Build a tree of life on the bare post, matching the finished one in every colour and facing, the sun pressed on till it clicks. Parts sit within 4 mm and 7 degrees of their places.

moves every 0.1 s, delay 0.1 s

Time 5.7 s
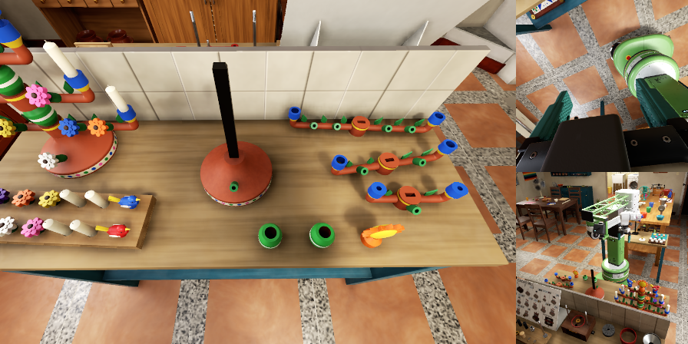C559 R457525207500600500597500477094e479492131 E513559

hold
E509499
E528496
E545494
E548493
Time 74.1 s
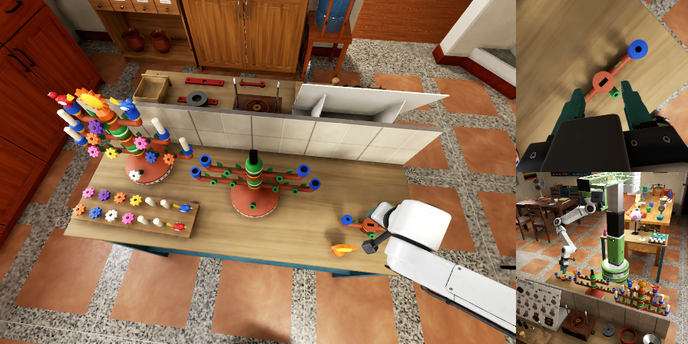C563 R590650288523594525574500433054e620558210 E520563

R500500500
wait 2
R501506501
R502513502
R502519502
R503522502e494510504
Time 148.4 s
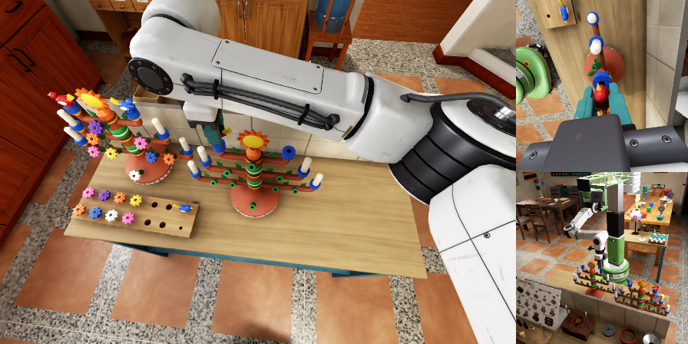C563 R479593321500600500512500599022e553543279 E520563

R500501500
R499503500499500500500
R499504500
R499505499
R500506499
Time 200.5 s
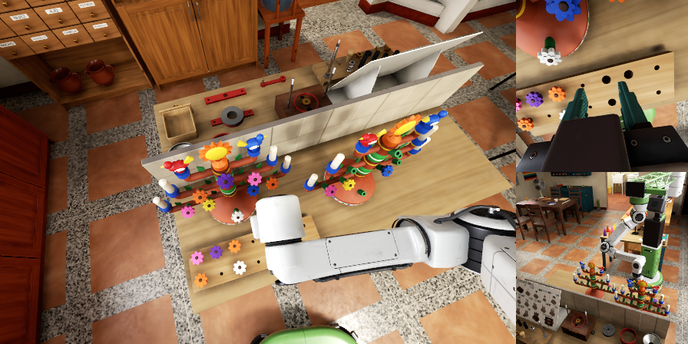C565 R507645276497599511598500522046e593587261 E494565

R453509471497499500500e452522496
R453509470497498500500e453520493
R454508468497498500500e453518490
R455507467497498499500e453515487
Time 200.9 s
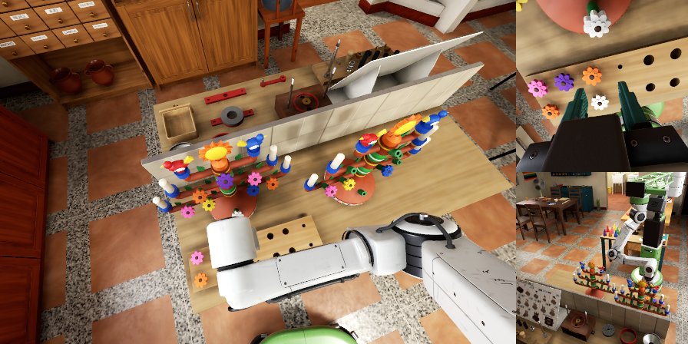C565 R487649264498600506597500524046e573596260 E494565

R457507467497498499500e455513486
R459506466497497500500e457510486
R466505471498498500500e466506489
R476504479498499500500
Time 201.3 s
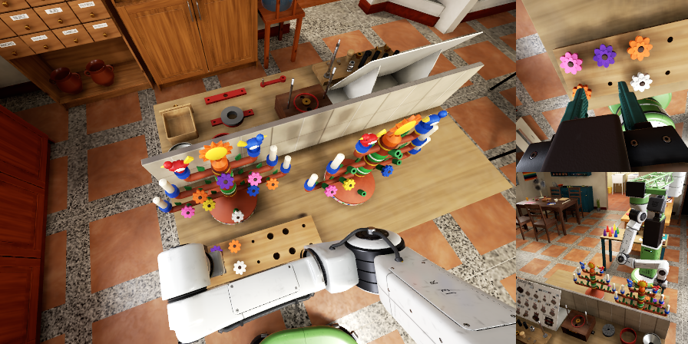C565 R469652250500600502596499527046e553601254 E494565

R487503489
R495501495500499501500
R499500499
hold
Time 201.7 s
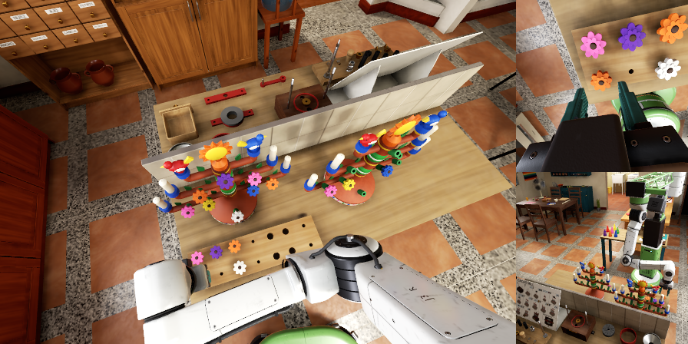C565 R462654244500600500596500528046e546602252 E494565

hold
R500506501
R499513500
R500518500
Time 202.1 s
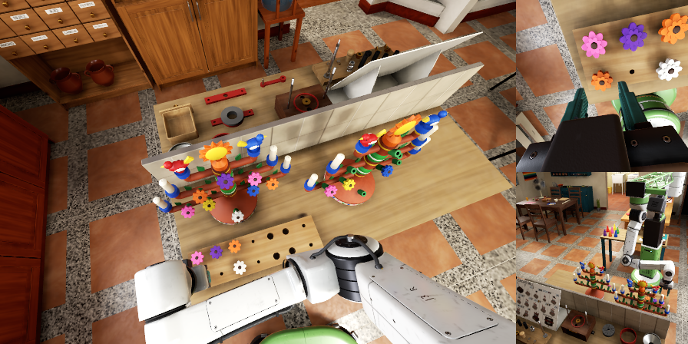C565 R462655244500600500596500529046e547602252 E494565

R500518500
R500517500
R500515500
R500512500
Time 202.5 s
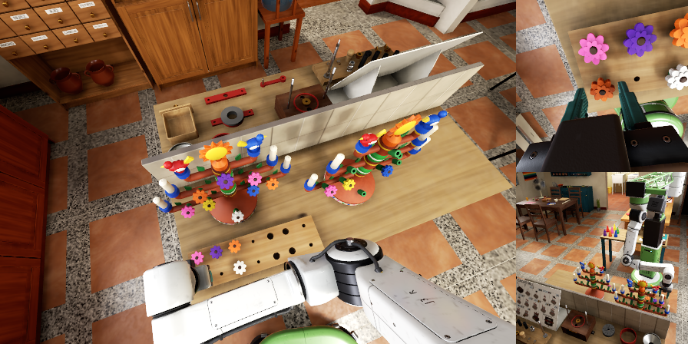C565 R462662244500600500596500529046e547603250 E494565

R500509500e500499502
R500505500
hold
hold
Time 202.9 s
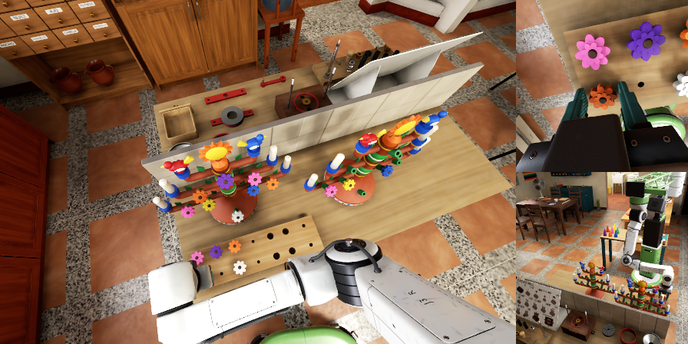C565 R462666244500600500596500529046e547603250 E494565

R500499500499500500483
hold
R500499500500500500500
hold
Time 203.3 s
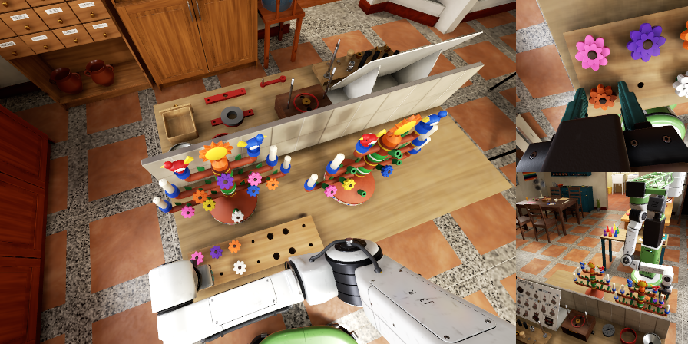C565 R462666244500600500596500529046e547603250 E494565

hold
hold
hold
R500493500500500500494
R500486500
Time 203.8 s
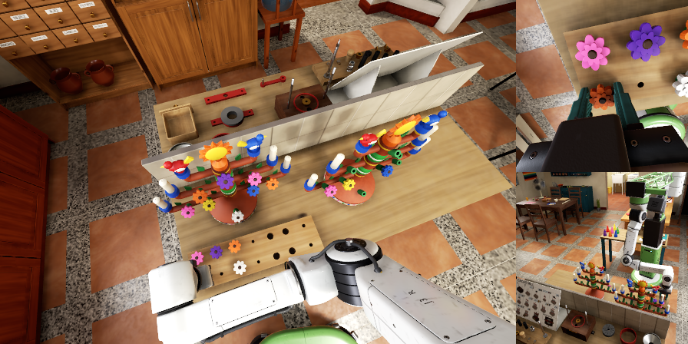C565 R462666244500600500596500529034e547603250 E494565

R501480501501500500500
R503478503
R510473511502500500500
R519472519e519495513
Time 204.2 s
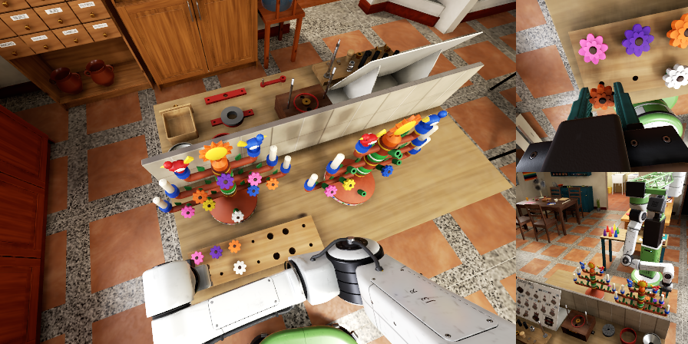C565 R463659245500600501596500529034e547603251 E494565

R531477527e531492516
R540485531499499500500e541490516
R546490531499498500500
R549493529499498499500
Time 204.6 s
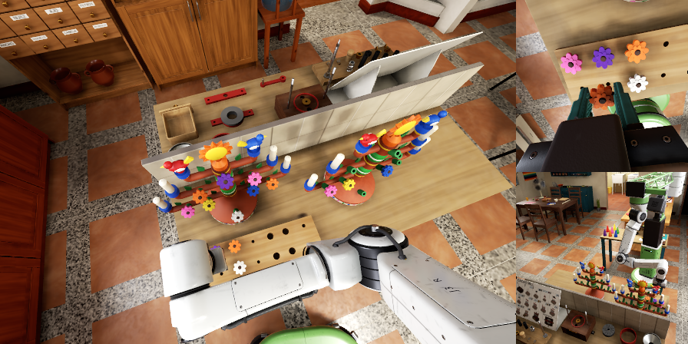C565 R474649255499600502596501529034e559600257 E494565

R551494527500498499500
R552495525500498499500
R552495524500498500500e551476506
R552495523500498500500e551474504
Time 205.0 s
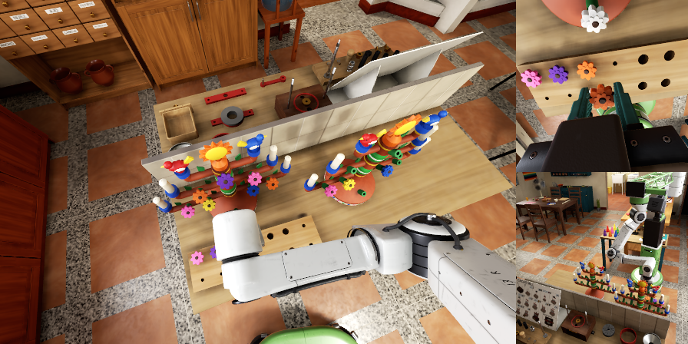C565 R495647266499600502595500532034e580593260 E494565

R552494523501498500500e550472499
R552494521502498500500
R553493521502498500500
R553493520502498501500
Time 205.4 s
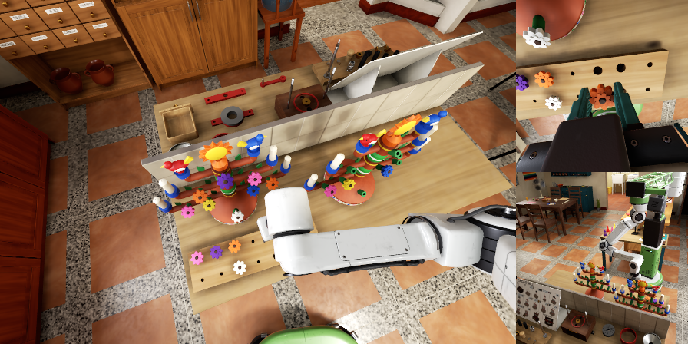C565 R517645276499600503594500535034e602582259 E494565

R553493519503498501500
R553493518504498501500
R554492518504498501500
R554492518504499502500e536465474
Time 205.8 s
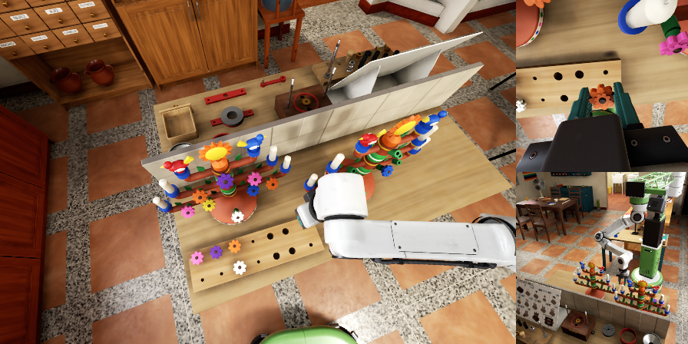C565 R539642284497600507593500538034e620569252 E494565

R553492518505499502500
R553492518505499502500
R554491517506498502500
R554491517506499503500
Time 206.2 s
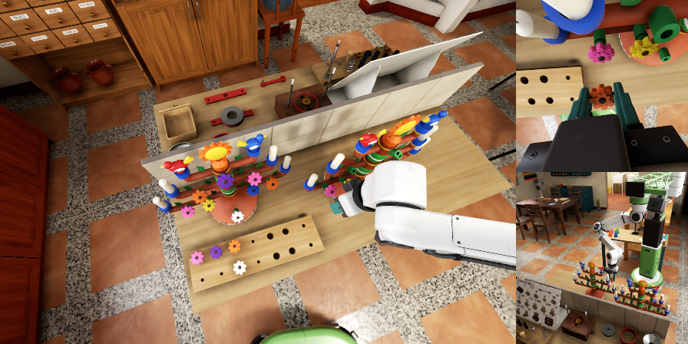C565 R561638291494599514592500539034e634555240 E494565

R554492517507499503500
R553492517508500503500e515473469
R554492518509500504500
R554492518510500504500
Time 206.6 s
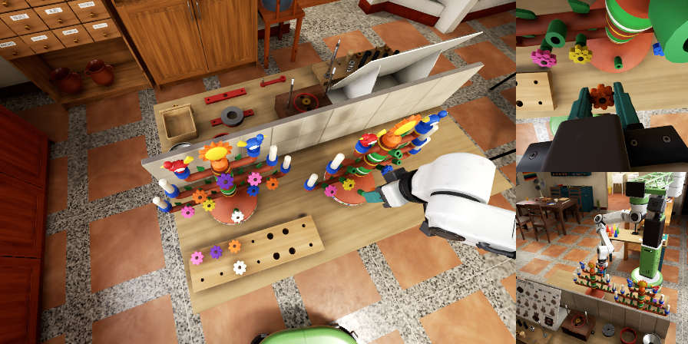C565 R584635298489597523591500541034e642543226 E494565

R553494520512501505500
R551496521514502506500
R545499524516503507500
R536504525518504507500
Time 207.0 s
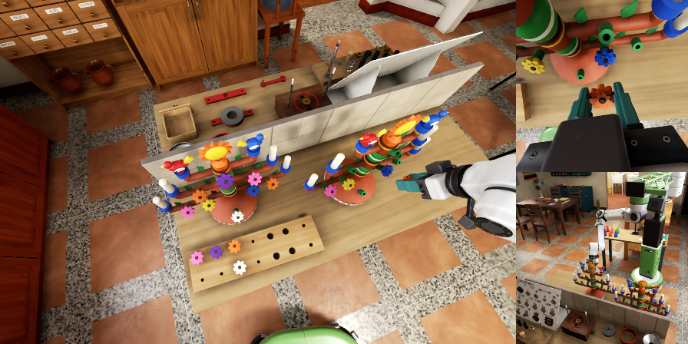C565 R606632307483590539592500540034e644537215 E494565

R521512527518505507500
R509519528517505506500
R499519525512503504500
R495516518508502502500
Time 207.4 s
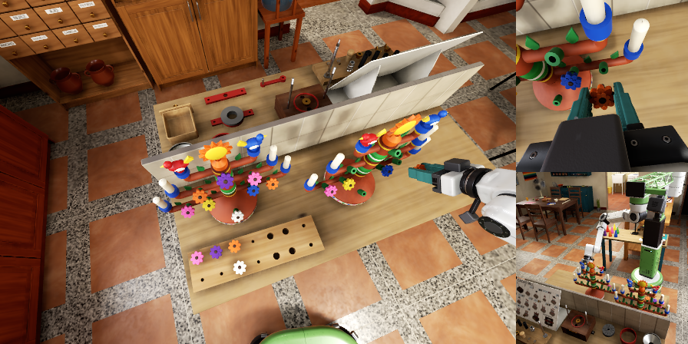C565 R617637318478576561594500534034e641550208 E494565

R494509510
R497504503
R499500500500500501500
hold
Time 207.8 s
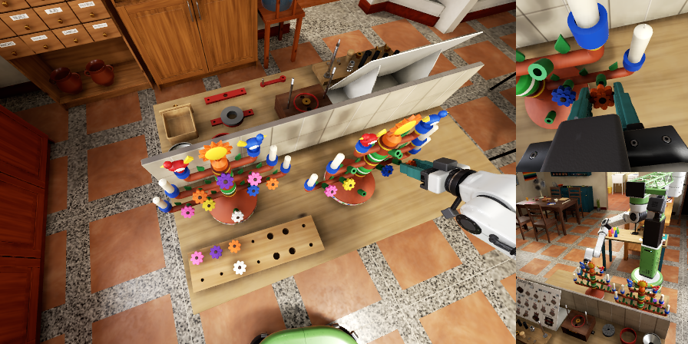C565 R615641323478571567595499532034e637559208 E494565

hold
hold
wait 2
R499500501
R499501503
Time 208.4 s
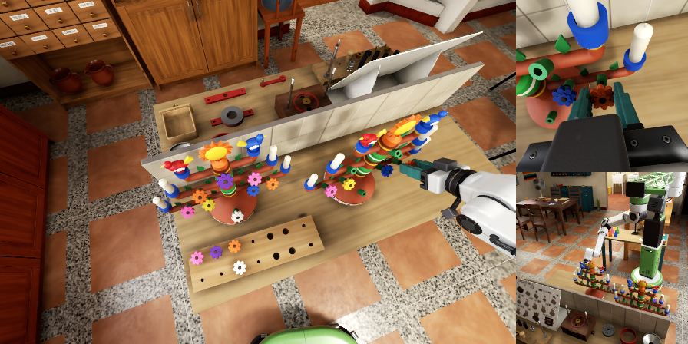C565 R615641322477571567595500533034e637558209 E494565

R498502504
R499503504
R499504503
R499504504
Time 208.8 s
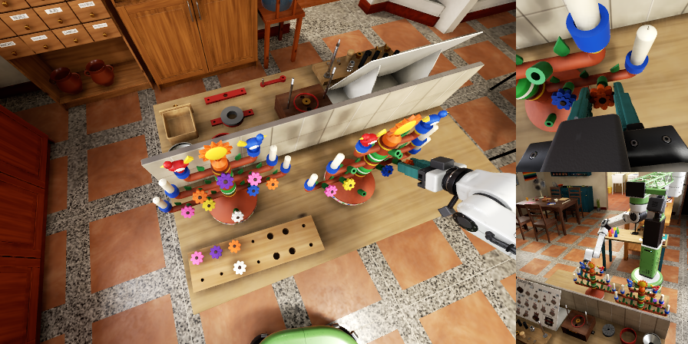C565 R615642324477571567595500533034e637559210 E494565

R498504504
R498504504
R499504504
R499503503
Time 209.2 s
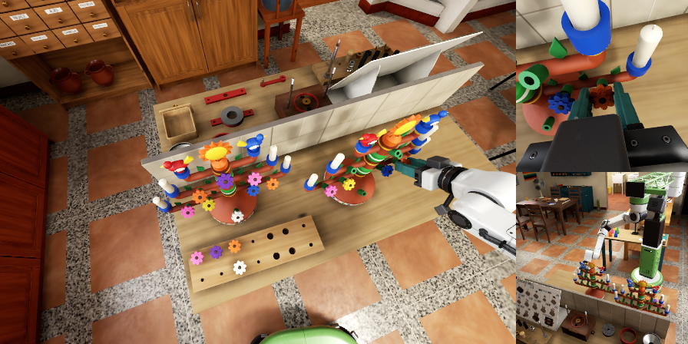C565 R614644326477571567595500533034e636561212 E494565

R499502502
hold
hold
R500500500500499500512
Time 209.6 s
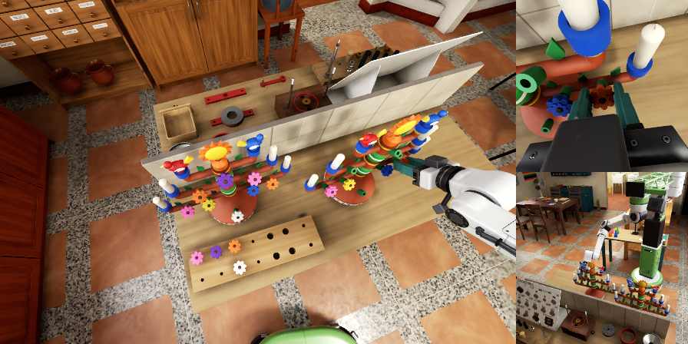C565 R614645326477571567595500533034e636562213 E494565

hold
hold
hold
hold
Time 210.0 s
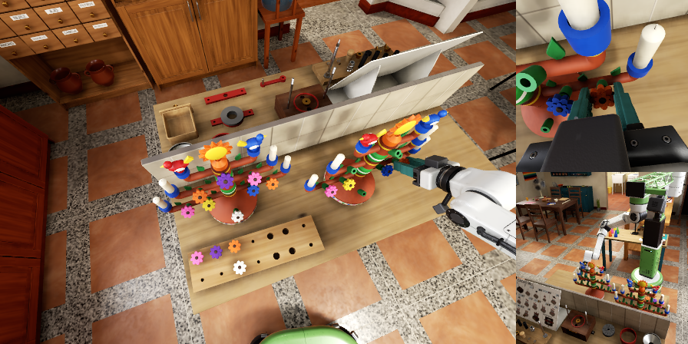C565 R614645326476571567594500533036e636561213 E494565

hold
hold
R501496496
R503489490500501500500
R504484483499501499500
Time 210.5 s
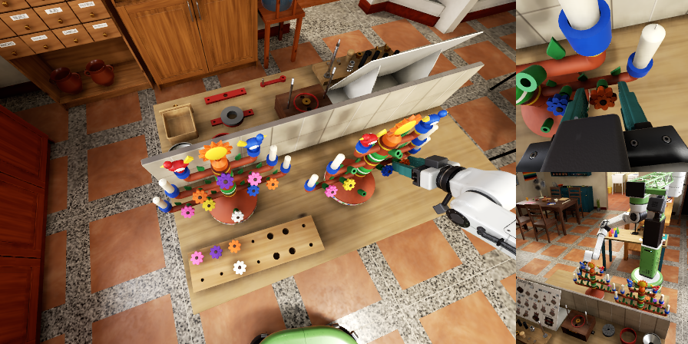C565 R614644326476571566594500533046e636561213 E494565

R503483479496501499500
R492484473492500497500
R477486467487499496500e507481489
R463489466485498495500e505486496
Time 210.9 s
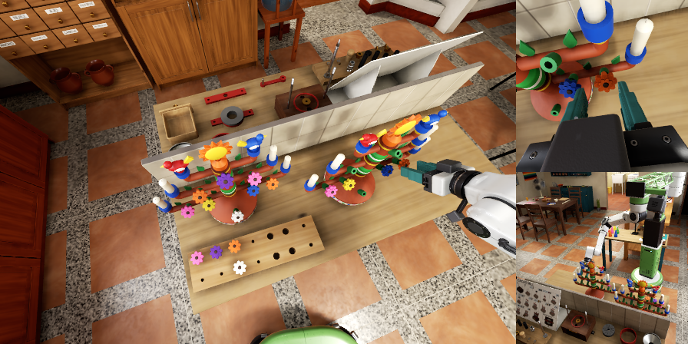C565 R614638317479575563595500532046e638555205 E494565

R454493469485498495500e503493505
R448496474486497495500
R446498479488497495500
R445500482489497496500
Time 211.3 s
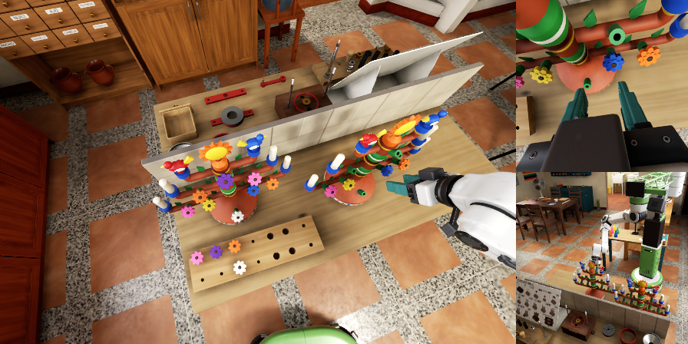C565 R596635305483587545594500535046e640553206 E494565

R444500484490497496500
R445501485491497497500
R444502486492497497500
R445503486493498497500
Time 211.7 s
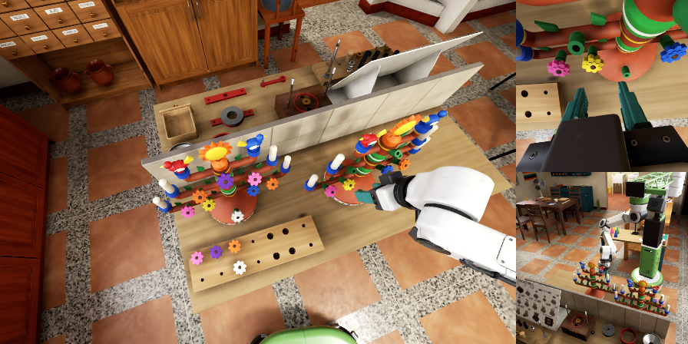C565 R573635298487594532592500539046e637559218 E494565

R445503487494499497500
R445504486494499497500e473526540
R445506486494499498500
R445507486494499498500
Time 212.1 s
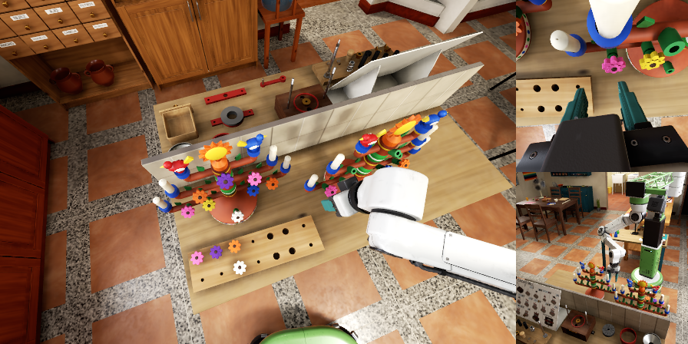C565 R550636292490597523591500541046e627570233 E494565

R446508485495500498500
R446509484496501498500
R447510483496501498500
R447510482496502498500
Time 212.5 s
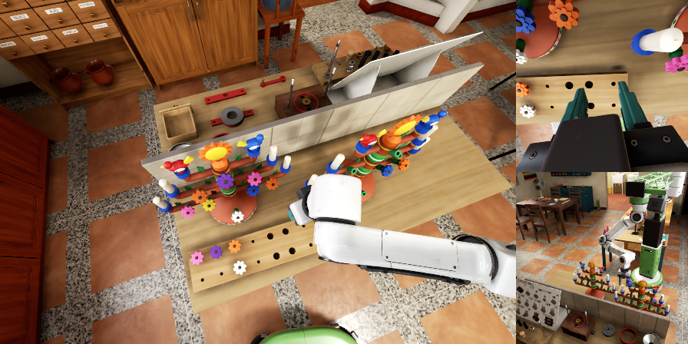C565 R528640286493599515591500541046e611583246 E494565

R448512481496503499500
R449514479496503499500
R451515478496504499500
R452517476496505498500
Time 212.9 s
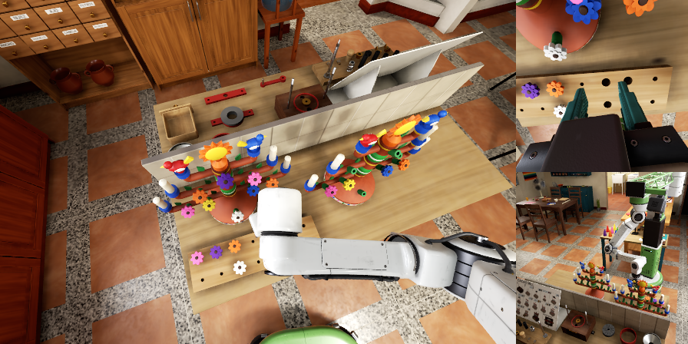C565 R506645278496599509593500538046e590595250 E494565

R455518476496505498500
R465516478496504499500
R478512484496504499500e476508493
R489508492497503499500
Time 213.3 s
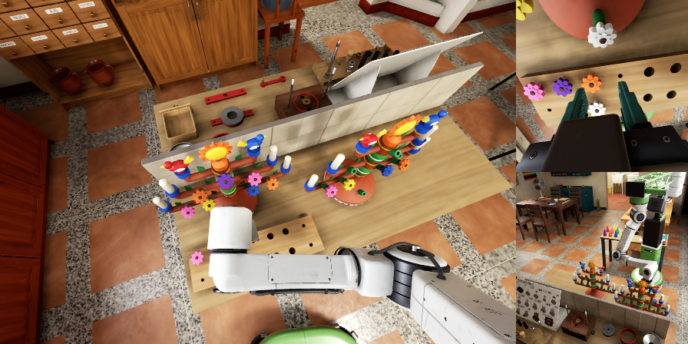C565 R488652268499600503595500531046e570603246 E494565

R495503497498501500500
hold
R500499500
hold
